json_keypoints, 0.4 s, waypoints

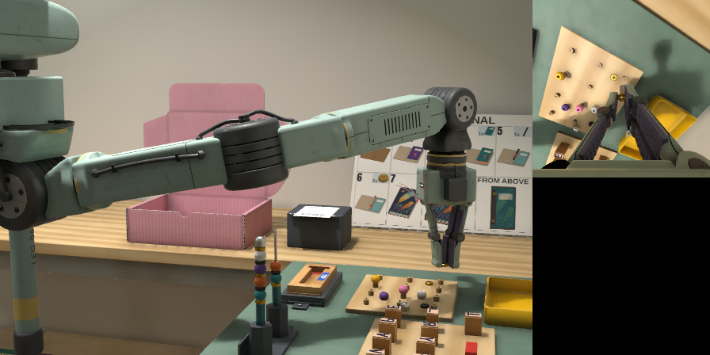R 837 254 64, 1 0 -100, 89 46 0, 11. Camera 898 -979 369, -28 95 -14, 96 29 0
{"arm": {"points": [836.2, 254.1, 184.1, 823.3, 246.9, 64.1, 850.5, 261.2, 64.2]}}

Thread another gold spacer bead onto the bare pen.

{"arm": {"points": [797.4, 199.7, 222.1, 784.1, 195.6, 102.2, 810.4, 202.7, 102.1]}}
